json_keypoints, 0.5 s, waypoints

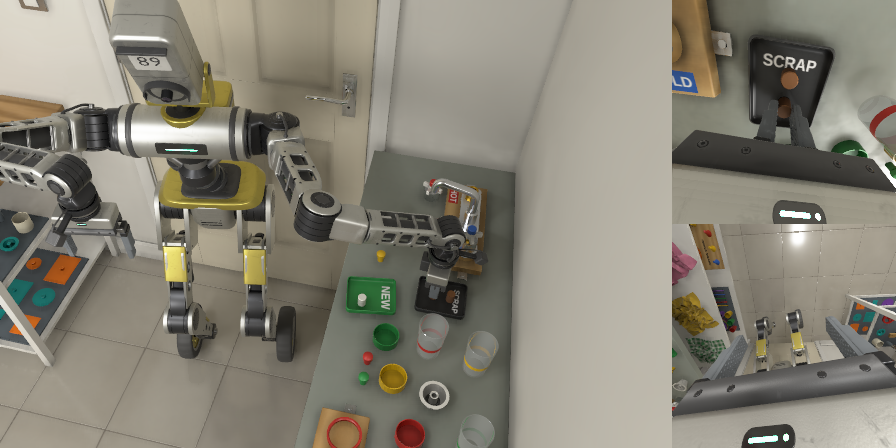R 388 -111 258, 0 0 -100, 0 -100 0, 110. L 298 603 37, 0 0 -100, 96 -28 0, 18. Camera 1116 371 1190, -66 -1 -75, -3 100 2
{"right": {"points": [388.2, -111.1, 378.1, 388.2, -46.1, 258.1, 388.0, -176.1, 258.0]}, "left": {"points": [298.7, 602.4, 157.3, 316.7, 597.6, 37.3, 280.2, 608.3, 37.4]}}

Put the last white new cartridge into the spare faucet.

{"right": {"points": [388.5, -110.7, 378.0, 388.6, -45.8, 258.0, 388.2, -175.8, 258.1]}, "left": {"points": [299.2, 602.2, 158.8, 325.0, 595.0, 38.8, 273.2, 610.2, 38.8]}}
